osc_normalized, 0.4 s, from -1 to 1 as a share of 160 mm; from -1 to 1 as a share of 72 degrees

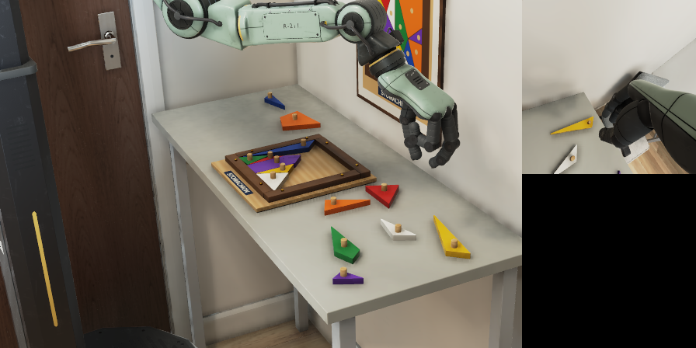R 485 -617 187, 0 2 -100, 40 -92 -2, 22, tips 19 36 149, 31 77 150, 8 77 150, -14 49 80. Base. Camera -394 -1739 834, 40 81 -43, 88 -47 -6

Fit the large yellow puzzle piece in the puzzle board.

[0.063, -0.294, 0.088, -0.001, -0.002, -0.162, 0.62, 0.000, 0.000, 0.000, 0.000, 0.000, 0.000, 0.000, 0.000, 0.000, 0.000, 0.000, 0.000, 0.000, 0.000, 0.000]
